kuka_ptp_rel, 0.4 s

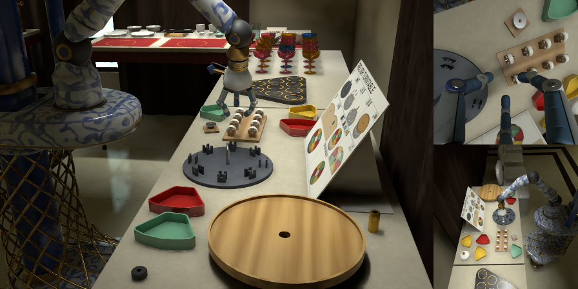R joints 1 37 3 98 19 50 -50, 532 82 116, -6 28 -96, 78 62 13, 49, tips 0 -33 146, 28 16 147, -28 16 147. Torso joints 514. Base. Camera 715 -1252 574, -17 90 -39, 98 17 -2

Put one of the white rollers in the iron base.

PTP_REL {A1 -3.17, A2 9.02, A3 0.58, A4 -8.21, A5 4.77, A6 -3.90, A7 8.78}
GRIP(50.1)
